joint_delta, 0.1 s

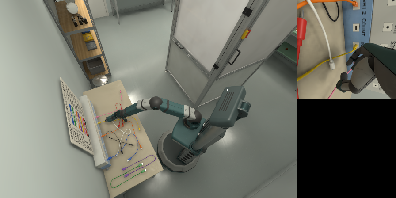R joints -27 60 78 -12 -56, 736 329 45, 64 -23 -73, 36 93 1, 14, tips 17 27 105, 18 67 107, 7 44 74. Torso joints 621. Base. Camera 97 591 1283, 30 -45 -84, -82 -57 1

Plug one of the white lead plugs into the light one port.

R499527474512561490t500509498i501493498m500499498 B500500500
